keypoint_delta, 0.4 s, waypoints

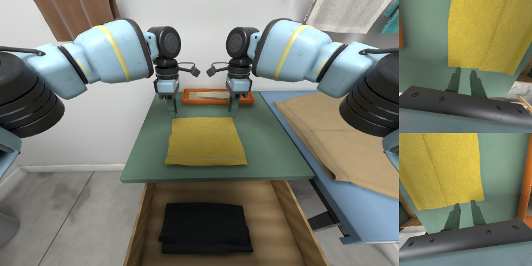R 120 289 402, 0 99 -14, -2 14 99, 25. L -94 287 392, 1 99 -13, 0 -13 -99, 22. Base. Head 0 45. Camera 1153, 0 71 71, 100 0 0

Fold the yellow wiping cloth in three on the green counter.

R500523514499507525499496535 L499523512500507526500496539 B500500500 E500499
